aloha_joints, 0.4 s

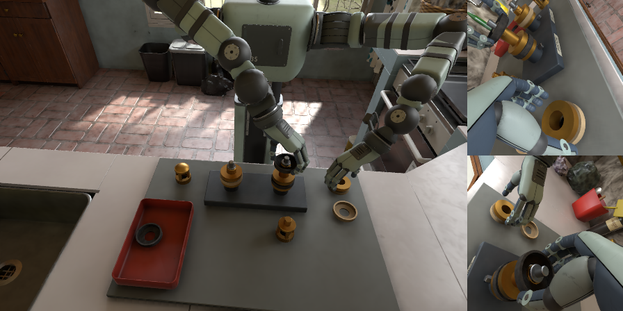R joints 127 10 52 95 19 -16 -56, 503 61 136, 0 0 -100, 43 90 0, 51, tips 13 8 105, 17 72 105, 3 72 105, -10 67 102. L joints 119 62 49 111 35 -17 -101, 462 222 49, 0 -1 -100, -43 90 -1, 67, tips 12 1 105, 18 -80 105, 3 -79 106, -11 -79 103. Torso joints 781. Base. Camera 994 -29 610, -73 -5 -69, -8 100 1
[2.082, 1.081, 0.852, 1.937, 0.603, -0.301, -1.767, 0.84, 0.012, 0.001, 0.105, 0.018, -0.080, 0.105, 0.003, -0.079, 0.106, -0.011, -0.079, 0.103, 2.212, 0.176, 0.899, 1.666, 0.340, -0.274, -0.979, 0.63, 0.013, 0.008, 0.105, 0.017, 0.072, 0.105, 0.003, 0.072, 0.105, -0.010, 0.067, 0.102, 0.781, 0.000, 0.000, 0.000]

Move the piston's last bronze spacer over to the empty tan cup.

[2.185, 0.992, 0.920, 1.955, 0.665, -0.346, -1.606, 0.84, 0.013, 0.001, 0.105, 0.018, -0.079, 0.105, 0.003, -0.079, 0.106, -0.011, -0.080, 0.102, 2.291, 0.206, 0.909, 1.631, 0.371, -0.373, -0.943, 0.45, 0.014, 0.025, 0.103, 0.017, 0.061, 0.104, 0.003, 0.065, 0.104, -0.010, 0.066, 0.102, 0.780, 0.000, 0.000, 0.000]
